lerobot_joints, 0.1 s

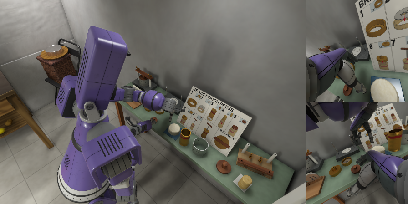R joints 14 5 -59 115 -36 -61 105, 346 150 917, 32 71 -63, 91 -41 0, 90, tips 15 -6 124, 24 99 125, 6 100 125, -10 40 66. L joints 72 17 -68 94 21 -115 105, 508 76 958, 1 2 -100, -66 -75 -2, 85, tips 15 3 125, 24 -97 126, 7 -97 126, -10 -40 66. Torso joints 500. Base. Camera -5 -516 1854, 38 60 -71, 84 -54 -1
{"right_j1.pos": 14.1, "right_j2.pos": 5.0, "right_j3.pos": -58.6, "right_j4.pos": 114.9, "right_j5.pos": -36.0, "right_j6.pos": -61.3, "right_j7.pos": 105.0, "right_grip.pos": 94, "right_thumb_x.pos": 15.2, "right_thumb_y.pos": -5.9, "right_thumb_z.pos": 124.4, "right_index_x.pos": 24.1, "right_index_y.pos": 99.5, "right_index_z.pos": 125.3, "right_middle_x.pos": 6.3, "right_middle_y.pos": 99.7, "right_middle_z.pos": 125.3, "right_ring_x.pos": -10.2, "right_ring_y.pos": 40.0, "right_ring_z.pos": 66.5, "left_j1.pos": 72.3, "left_j2.pos": 17.2, "left_j3.pos": -68.5, "left_j4.pos": 94.4, "left_j5.pos": 20.7, "left_j6.pos": -115.2, "left_j7.pos": 104.6, "left_grip.pos": 88, "left_thumb_x.pos": 14.5, "left_thumb_y.pos": 2.9, "left_thumb_z.pos": 124.8, "left_index_x.pos": 23.8, "left_index_y.pos": -96.9, "left_index_z.pos": 125.9, "left_middle_x.pos": 6.8, "left_middle_y.pos": -96.5, "left_middle_z.pos": 125.5, "left_ring_x.pos": -10.0, "left_ring_y.pos": -40.2, "left_ring_z.pos": 65.8, "t1.pos": 500.2, "forward.pos": 0.0, "left.pos": 0.0, "turn_left.pos": 0.0}

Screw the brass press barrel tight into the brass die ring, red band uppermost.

{"right_j1.pos": 14.2, "right_j2.pos": 5.0, "right_j3.pos": -58.6, "right_j4.pos": 115.0, "right_j5.pos": -35.9, "right_j6.pos": -61.4, "right_j7.pos": 104.9, "right_grip.pos": 94, "right_thumb_x.pos": 15.2, "right_thumb_y.pos": -5.4, "right_thumb_z.pos": 124.2, "right_index_x.pos": 24.1, "right_index_y.pos": 99.5, "right_index_z.pos": 125.3, "right_middle_x.pos": 6.1, "right_middle_y.pos": 99.3, "right_middle_z.pos": 125.8, "right_ring_x.pos": -10.2, "right_ring_y.pos": 40.0, "right_ring_z.pos": 65.9, "left_j1.pos": 77.2, "left_j2.pos": 11.6, "left_j3.pos": -72.8, "left_j4.pos": 92.4, "left_j5.pos": 25.3, "left_j6.pos": -114.8, "left_j7.pos": 105.8, "left_grip.pos": 88, "left_thumb_x.pos": 14.6, "left_thumb_y.pos": 2.8, "left_thumb_z.pos": 124.8, "left_index_x.pos": 23.7, "left_index_y.pos": -96.9, "left_index_z.pos": 125.9, "left_middle_x.pos": 6.8, "left_middle_y.pos": -96.7, "left_middle_z.pos": 125.6, "left_ring_x.pos": -10.0, "left_ring_y.pos": -40.6, "left_ring_z.pos": 65.6, "t1.pos": 499.6, "forward.pos": -0.1, "left.pos": -0.1, "turn_left.pos": 0.0}
